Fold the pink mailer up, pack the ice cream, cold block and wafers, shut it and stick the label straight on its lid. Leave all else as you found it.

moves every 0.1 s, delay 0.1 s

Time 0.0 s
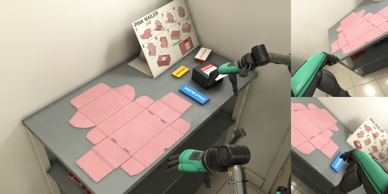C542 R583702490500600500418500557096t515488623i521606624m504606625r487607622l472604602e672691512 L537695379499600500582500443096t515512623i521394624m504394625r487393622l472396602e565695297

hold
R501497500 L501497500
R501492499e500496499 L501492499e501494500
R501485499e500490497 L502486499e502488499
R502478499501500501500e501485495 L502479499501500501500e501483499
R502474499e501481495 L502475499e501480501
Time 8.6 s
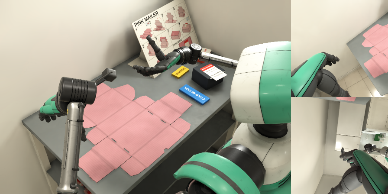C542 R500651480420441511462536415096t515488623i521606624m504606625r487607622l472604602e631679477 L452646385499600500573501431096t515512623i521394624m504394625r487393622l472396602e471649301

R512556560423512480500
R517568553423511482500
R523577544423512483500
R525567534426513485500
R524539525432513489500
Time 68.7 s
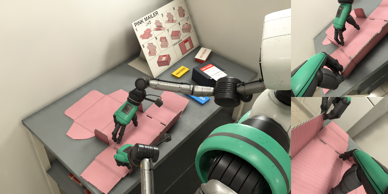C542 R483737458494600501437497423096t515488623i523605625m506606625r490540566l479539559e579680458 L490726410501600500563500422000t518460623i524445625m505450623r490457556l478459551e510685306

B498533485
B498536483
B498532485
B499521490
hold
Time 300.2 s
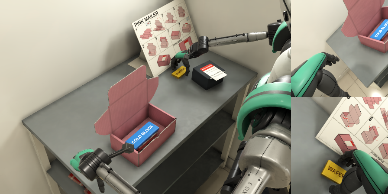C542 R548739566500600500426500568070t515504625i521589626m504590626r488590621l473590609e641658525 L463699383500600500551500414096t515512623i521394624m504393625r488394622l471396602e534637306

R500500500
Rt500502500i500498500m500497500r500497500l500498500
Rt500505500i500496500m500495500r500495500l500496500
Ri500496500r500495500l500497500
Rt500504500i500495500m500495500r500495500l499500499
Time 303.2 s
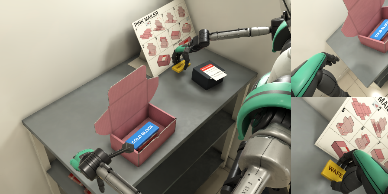C542 R545726559500600500426500568042t516515625i521573625m504573625r487572622l472590609e644654527 L463699383500600500551500414096t515512623i521394624m504393625r488394622l471396602e534637306

R479489452e491506499
R479489452
R479489452
R479489452499500500500
R481490455
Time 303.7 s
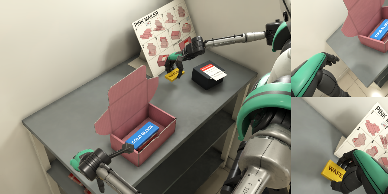C542 R535721535500600500426500568042t516515625i521573625m504573625r487572622l472590609e638659525 L463699383500600500551500414096t515512623i521394624m504393625r488394622l471396602e534637306

R488493471
R495497488
hold
hold
hold
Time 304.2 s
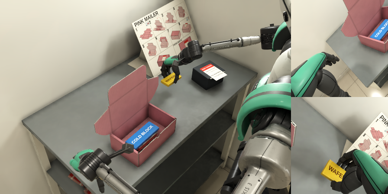C542 R532719527500600500426500568042t516515625i521573625m504573625r487572622l472590609e635661524 L463699383500600500551500414096t515512623i521394624m504393625r488394622l471396602e534637306

Rt498518496i499491498
hold
B498504497
B495511492
B490520485
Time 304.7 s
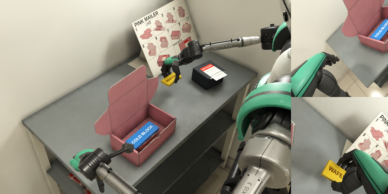C542 R533719527500600500427500568042t514515624i521573625m504573625r487572622l472590609e636661522 L462699383500600500550500414096t515512623i521394624m504393625r488394622l471396602e533637305

R500498496 B487528480
B484535475
B483540472
B481542469
B481543469
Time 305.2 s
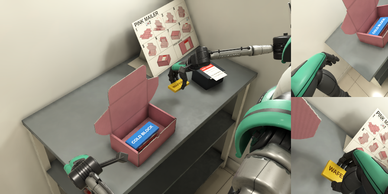C542 R541719513500600500433500574042t514515624i521573625m504573625r487572622l472590609e643661500 L458699376500600500542500409096t515512623i521394624m504393625r488394622l471396602e522637293

B481541470
B483537473
Rt501519497 B486532476
B489525482
B492517488
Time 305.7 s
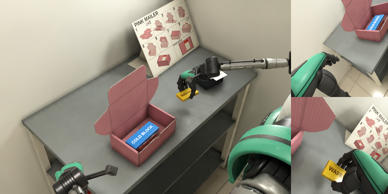C542 R549719499500600500440500580042t515515624i521573625m504573625r487572622l472590609e649661477 L454699369500600500534500406096t515512623i521394624m504393625r488394622l471396602e510637282

B496508494
hold
hold
hold
hold
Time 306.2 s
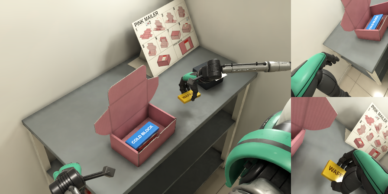C542 R550719498500600500441500581042t515515624i521573625m504573625r487572621l472590609e650661474 L453699370500600500533500406096t515512623i521394624m504393625r488394622l471396602e509637281

hold
hold
hold
hold
R482492490500498500500
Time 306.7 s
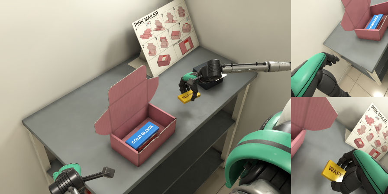C542 R549719498500600500441500581042t515515624i521573625m504573625r487572621l472590609e650661475 L453699370500600500533500406096t515512623i521394624m504393625r488394622l471396602e509637281

R464484478500496500500
R452479470500495500500
R452480469500494500500
R454483467500494500500
R458487464500494500500e457505493
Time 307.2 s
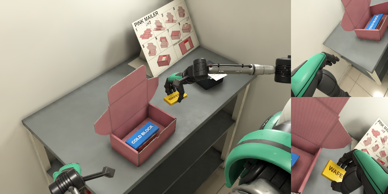C542 R528711484500600500434500575042t515515624i521573625m504573625r487572621l472590609e631667473 L453699369500600500533500406096t515512623i521394624m504393625r488394622l471396602e509637281

R460492460500495500500e459504491
R462495457500495501500
R462497455500495501500
R463498455500494500500
R465506457500494500500
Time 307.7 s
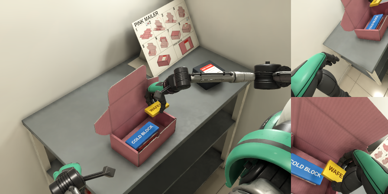C542 R509708463500600500428500569042t515515624i521573625m504573625r487572621l472590609e610669466 L453699370500600500533500406096t515512623i521394624m504393625r488394622l471396602e509637281

R469516462500495500500
R480533476500497501500e483507483
R491546490500498501500
R500544499
R501531500t500514498i500494499m501495499r500498500
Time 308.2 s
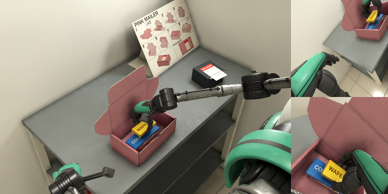C542 R500724452500600500424500565042t515515624i521573625m504573625r487572621l472590609e603673457 L453699370500600500533500406096t515512623i521394624m504393625r488394622l471396602e509637281

R501516501t500505500i500498500m500498500r500499500
R501506501500500500500t500499500i500501500m500501500r500501500
Rt500499500m500502500r500501500l500501499
Rt500499500i500502500m500502500r500502500l500502499
Rt500498500i500502500m500502500r500503500l500503499
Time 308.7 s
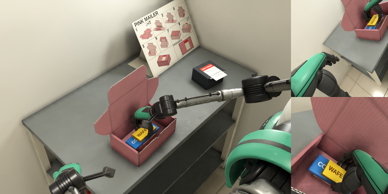C542 R500728452500600500424500565047t515513624i521575625m504575625r487574622l473589609e603674456 L453699369500600500533500406096t515512623i521394624m504393625r488394622l471396602e509637281

Rt500495500i500508500m500507500r500507500l499507497
Rt500494500i500509500m500509500r500510500l499508497
Rt500497500l500505498
Rr500505500l500502499
Rt500501500l500499501
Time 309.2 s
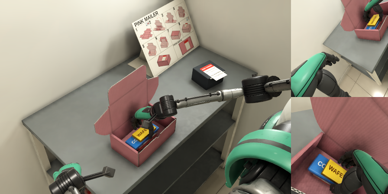C542 R500728452500600500424500565061t515508624i521584625m504584625r487584622l472596607e603675456 L453699370500600500533500406096t515512623i521394624m504393625r488394622l471396602e509637281

R500500500t500501500l500497501
Rl500496502
Rl500497501
Rl500498501
hold
R500487500t500506500i500494500m500494500r500494500l500494501 L501496508500498498500t500489501i500505501m500506500r500506500l501504502
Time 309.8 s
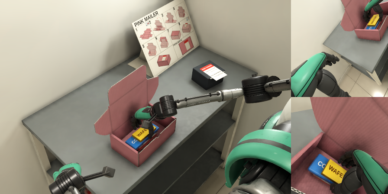C542 R500728452500600500424500565060t515509624i521584625m504584625r487585622l472590609e603675456 L453699370500600500533500406096t515512623i521394624m504393625r488394622l471396602e509637281

R501466501499500500500t500511500i500489500m500489500r500489500l500489500 L501490522501496495500t500484501i500511501m500511500r500511500l501508504
R505451508497500501500t500512500i500488500m500488500r500488500l500489500 L502484535502494492500t500484501i500514501m500512500r500512500l501508504
R514451518494499502500t500511500i500488500m500488500r500488500l500491499e516487523 L502482539502493491500t500487500i500512500m500512500r500512500
R522457528492499503500t500509500i500495500m500495500r500495500l500490500e527487527 L502482539502492491500t500486500i500511500m500512500r500512500l500506503
R528461534491499504500t500502500i500495500m500496500r500495500l500496500e534487527 L503483539502492491500t500486500i500511500m500512500r500512500l500507503
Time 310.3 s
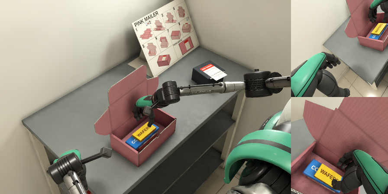C542 R504710456498600495423502564033t515522624i521570625m504570626r487570622l473576609e609670465 L454693383511599503542498409069t515493624i521410625m504408625r488409622l473404607e504649292

R530463536490499504500t500503500r500498500l500495500 L503482539502493491500t500486500i500512500m500512500r500512500l500508502
R531464536490499503500 L503482538502493491500t500489500i500512500m500512500r500512500l500510501
R530465536490499503500t501508498i500496499m500497499 L502483537502493492500t500491500i500512500m500512500r500512500l500512500
R530465536491498503500t500501500i500499500m500499500 L502483537503492492500t500499500i500507500m500512500r500511500l500511500
R524464535491498503500i500501500 L502484537503492491500t500499500i500506500m500505500r500505500l500512500
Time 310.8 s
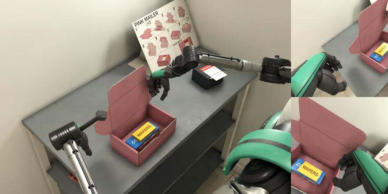C542 R518692473492597478422507562022t515528624i521565625m504566625r487567622l473570609e626663475 L455684402526596510553494415033t515475624i521428626m504427625r488428622l473420609e499654309

R513462533491499503500t500498501 L503485538502492491500t500502500i500501500m500500499r500503500l500506500
R494462528490499503500 L502491539502493492500t501491498i500506499m500501499l500506500
R473464521490499504500 L502500540502493492500t500499500i500502500m500503500l500502500
R468481520491499504500 L502509538502492491500t500496499i500504499m500501500l500502500
R480508528491499503500 L503516536503492491500t501486496i500509498m500504499l500501500
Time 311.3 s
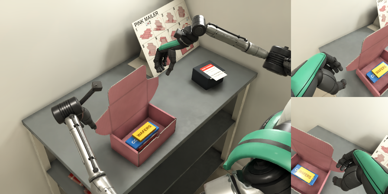C542 R516674487487592462420512559024t515527624i521567625m504566625r487567622l473570609e619656477 L457680422539590518562488423024t515472624i521434625m504432625r488432622l472430609e497656327

R495533530492499503500 L507522531503493492500t500499500i500501500m500501500
R502547522492500504500 L514527524502495495500t501492498i500504499m500503499
R502547508494500503500 L516527516501496497500t499509503i500494501m500499501
R499540495 L513522508
R497524489 L507514503i500495501
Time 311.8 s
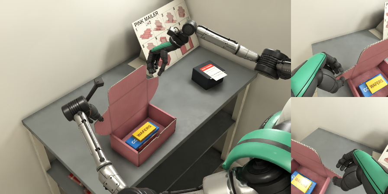C542 R513690496483585450418516555024t515527624i521567625m504566625r487567622l473570609e618662474 L462692435546585525568484429017t515468623i521437624m504434625r488432622l472431609e500661334

R497512492
L500501500
hold
R501500500
Rt500503500i500498500m500497500r500497500l500497500 Lt500496500i500502500m500503500r500503500l500503500
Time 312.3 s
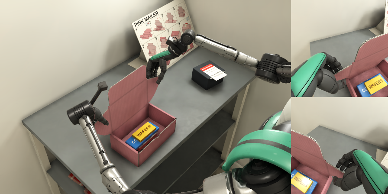C542 R512695493483585450418516556024t515527624i521567625m504566625r487567622l473570609e618664473 L463695436546585525568484429025t515473625i521434625m504433625r488432622l472431609e500662334

Rt500505500i500495500m500495500r500495500l500495500 Lt500494500i500504500m500505500r500505500l500505500
R500500499500501500500t500505500m500495500r500495500l500495500 L500500499i500504500m500505500l500505500
Rt500505500i500495500m500495500r500494500l500495500 L501500499500499500500t500495500i500504500m500505500r500505500l500505500
R501500500500501500500t500504500i500495500m500495500r500494500l500495500 Lt500495500i500504500m500505500r500505500l500505500
R501499500500502500500t500504500i500495500m500495500r500494500l500495500 L501499499500498500500t500495500i500504500m500505500r500505500l500505500
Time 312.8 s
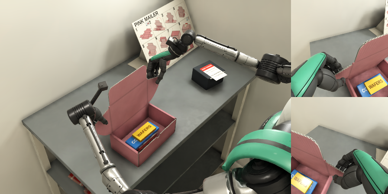C542 R512695493483585450419516556013t515533624i521561625m504560626r487561622l472564609e619664473 L463695435546585525569484429013t515466625i521438625m504439625r488438622l472437609e500662334

R501499499t500504500i500495500m500494500r500494500l500495500 L501499499500498500500t500495500i500505500m500501500r500505500l500506500
R502499498500504500500t500505500i500495500m500494500r500494500l500495500 L501499498500496500500t500495500i500505500r500505500l500506500
R503500498500506500500t499505500i500495500m500494500r500495500l500495500e509500502 L502500498500494500500t500495500i500505500r500505500l501506500
R504500496499511500500t499505500i500495500m500499499l500495500 L505500497500489500500t500496500i500505500r500505500
R506500494499516500500t500505498i500498499m501498498l500494500 L507501495499484499500t500497499i500501500m500501500r500501499
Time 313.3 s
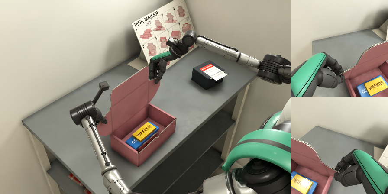C542 R513695493479585452423516562001t515537625i521554626m504553626r487553622l472556609e622664473 L464695435544585529574484434003t515460625i521444626m504441626r488445622l472446609e501663331

R507500491499521500500t501511496i500496498m501497498r501497499 L509500494499479499500t501490496i500503498m500503499r500502499
R507500490499524500500t502517493i500494497m501495498r501496498 L511500495500476499500t502484493i499506497m500504498r500503498
R505499489499525500500t503518493i500494497m500495498r501495498 L512500496500475499500t502481493i499508497m500505498e504506488
R504499488499525500500t503518493i499494497m500494498l500499500 L513500497500475499500t503483493i499508497
R502499487499525500500 L513500499499475499500m500503499
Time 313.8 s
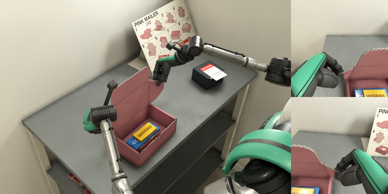C542 R515695489462585462452517586000t515539624i521552625m504553625r487553622l472551609e629669471 L468694433531585543593483467000t514458624i521445625m504443625r487444622l473447609e502666324

R501499487499524500500 L513500500499476499500
R500499487499522500500i500493498 L513501502499478499500i500509496
R500500487499521500500 L513501502499479499500t502485494i500510496
R501501486500520500500 L514502501500480499500
R502502485501520501500 L516503500501481501500
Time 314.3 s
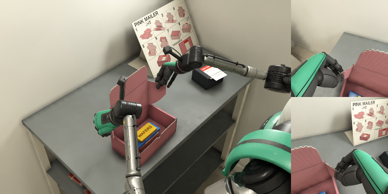C542 R516695484450584479489518598000t515539624i521553625m504553626r488551622l472550609e625674467 L473694433512585552598483506000t515457624i521444625m504443625r487445622l473447609e506671329

R502503484501519502500 L517504500502481502500
R503504483501519503500e490509488 L518504500502481502500
R502504483502519503500i499491496r500498499e489509488 L518505501503481502500
R502505482502518504500e488510486 L519505501503482502500
R503506482502516505500e492511485 L519507499504484502500
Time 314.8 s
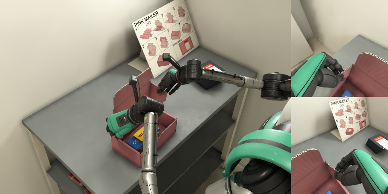C542 R518696478443582500522515596000t516540624i521554625m504552626r488550621l472550609e621679461 L479696433490582557592486537000t515457624i521443625m504443625r487446621l473447609e511677334

R505507483502513505500 L518508498504487503500
R504506487502508504500 L514507498503492503500
R504507491502504503500 L510507498503496503500
R507511491505501505500 L511512495505499505500e504505487
R511518487507500508500 L514519490507500508500
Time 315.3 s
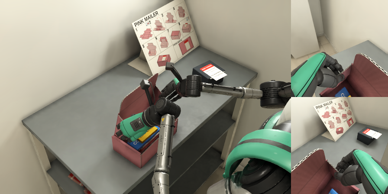C542 R520699473437576514537513592000t516540624i520554625m504552626r488549621l472550609e622683456 L485698431475576560585487552000t516457624i522443625m504444625r487447621l473447609e515680334

R514524486509499510500 L516525488508502510500
R513526487510498511500 L514527489509503511500
R511527490510496510500 L511528490508503511500
R509527492510495509500e524502499 L508528491507504511500
R507526494509496508500e518501499 L505527493506503510500
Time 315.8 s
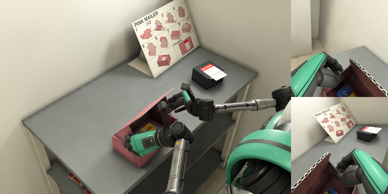C542 R526709467424560524533504594000t516540624i520554625m504552626r488549621l472550609e637686454 L491708426464560571588496548000t516458624i522443625m504444624r488448621l473447609e520684321

R504523496508497507500t500512495i500493497m500497498 L503525495506503509500t499488496i499509497m500501500
R501515497505498504500t500504498i500498499m500499499 L501517497t500496499i500503499m501500500
Rt500499500i500501500m500501500r500501500l499501500 Lt499500500i500499500m500499500r500499500
R499508499t500499500i500502500m500501500r500503501l498502500 L500509500t499500499m500498500r500497501l500498500
Rt500498500i500502500m500502500r499504501 Lt499501499i500498500m499497500r499496501l500497500
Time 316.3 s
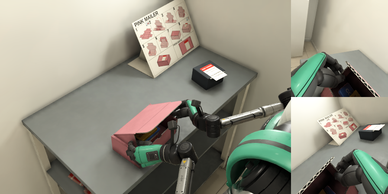C542 R528714466418550528531497595001t516538624i520556625m504553626r488548620l473550609e640686453 L492713424460550577589502545002t517460625i522442625m504444624r488449620l473447609e522685318

Rt500498500i500502500m500503500r499505501l498502500 Lt499502499i500498500m500496500r499495501l500496500
Rt500495500i500506500m500508500r499506501l499507500 Lt499507500i500494500m500494501r499493501l500493500
Rt499493500i500509500m500510500r499513502l500514500 Lt499509500i499492500m500494501r499491502l499490500
Ri500509500m500507500r499515502l500511500 Li499493500m500496501r499488503l500493500
Ri500504500r500516503l500508500 L499507499499500500500i499498500r499485504l500495500
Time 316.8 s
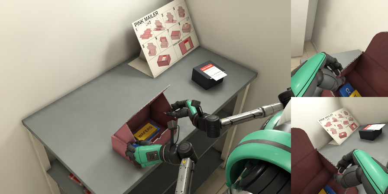C542 R528714466418550527530498595015t516532624i520564625m504562626r488552618l472561609e640686453 L493713425460550577589502545016t515467624i521435625m504437625r489446618l473437609e522685318

R501506501i501499500m500501500r499518504l501504500 L499506498t500502500i500502500r498483504l500497500
R503504499r499519504 L501505497r498481504
R505498496t500498500i501500500m500502499r499510502l501503500 L505497496t500502500i500501500m500498500r499495500l500497500e498497496
R514492489i500501500r500499500l500502500 L514493488i500499500r500503499e499497491
R523489484t500497500i500502500m500503500l500503500 L519489480t500503500i500498500m500497500r501505499l500498500e500496485
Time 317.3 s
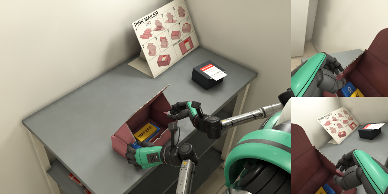C542 R529715465418551527530498595020t515529624i521565625m504565625r488573622l473567609e642686453 L494714423460551576589502545020t515471624i521435626m504435625r487428622l473432609e521684316

R531484487t500495500i500504500m500505500r500498500l500505500 L517485471
R533481495 L510481467
R523486500m500503500 L503486477
hold
hold
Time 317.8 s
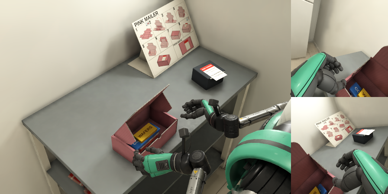C542 R543708461418551527530498595030t515524624i521569625m504570625r488570622l473572609e652683455 L500707411461551576589502545025t515473624i521434626m504433625r488432621l473431609e521681305

hold
hold
hold
L500499499
R501500500 L500500498
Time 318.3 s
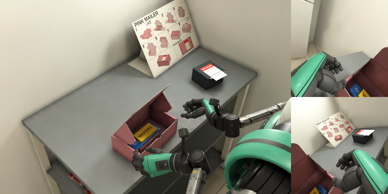C542 R542708461419551527530498595030t515524624i521569625m504570625r488570622l473572609e652683455 L500707411460551576589502545025t515473624i521434626m504433625r488432621l473431609e521681306

R501500500
hold
hold
R494500505500490496500t500494500i500506500m500506500r500506500l500506500 L511488507493505505500i500499500l500499500
R488500512501480491500t500488500i500512500m500511500r500512500l500509500e508476525 L522477514487509509500
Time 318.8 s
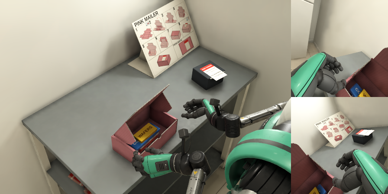C542 R542708461418553524526497596032t515523624i521570625m504571625r488571622l473574609e653682456 L501706411461552576590506543025t515473624i521433626m504433625r488432621l472431609e521681306

R485500516501475488500t500483500i500516500m500516500r500516500l500516500e508469531 L529470519484512512500
R485500517501475487500t500482500i499518500m500518500r500516500l500516498e506469529 L529471520484512513500
R484500516501475488500t500481500i499518500m500518500r500518499l500515496e503471525 L528471520484512513500
R484499515501474488500t500482500i500517500m500518500r500515499l499513494 L528471519484512512500
R483499514501474488500t500485499m500515500r500513500l499511495 L526470520484513512500e493499534
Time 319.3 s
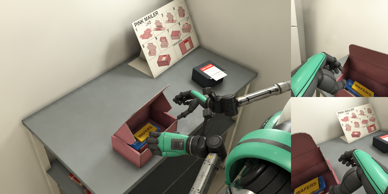C542 R534709467428569491482495598086t515496624i521598626m504597625r487597622l473594607e655667469 L515692420463565566592534519025t515473624i521433626m504433625r488432621l473430609e519683319

R484500515501474488500i500508499l499509496 L522471524483513512500
R483500516501475488500r500506500l499507497 L515472529483512513500
R483500516501475488500 L509473534484512512500
R482499515501475488500 L505474536484513512500
R482499514501475488500 L503473536484513512500e490482538
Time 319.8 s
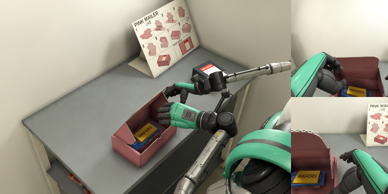C542 R527711473454582466442501581096t515488623i521604625m504607625r487606622l472603603e648656478 L523679435461575554583554487025t515473624i521433626m504433625r488432621l473430609e515680339

R481499514502475488500 L503474535484512513500e490479538
R481500514502475488500 L503475535484512513500
R481500514501475488500 L501483536484512512500
R482500513501475488500 L497492535485512511500
R481501512501475489500 L491511528490509508500
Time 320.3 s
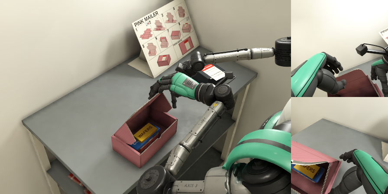C542 R519711480490589455414516549096t515488623i521604625m504607625r487607622l472603603e628650481 L523669453454579540565561455025t515473624i521433626m504433625r488432621l473430609e512670356

R481502511502475489500 L486526519
R481505508502475488500 L486530511e499503494
R483507504502476489500 L489524507501500500500t500499501i500503500m500503500r500502500l500503500
R489510497501481492500 L494514503502500502500t500496501i500506500m500505500r500505500l500505500
R496512493501488495500 L498507500504500505500t500496500m500505500l500505500
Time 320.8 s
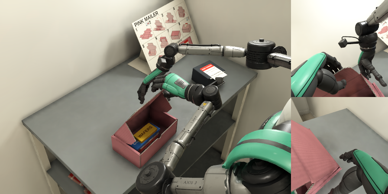C542 R511714482524588459406532512096t515488623i521604625m504607625r487607622l472603603e601649473 L517680459452578539560562450022t515472625i521435626m504435625r488434621l472433609e512670355

R501511492 L502502499506500507500t500494500i500506500m500505500r500505500l500505500
R503508494 L503501499506500507500t500494500i500506500m500505500r500505500l500505500
R502505496501500500500 L502501499506500506500i500506500m500505500r500505500l500505500
R501505496 L500501499506500506500t500495500i500506500m500505500r500505500l500506500
L500501499506500507500t500494500i500506500m500505500r500505500l500506500
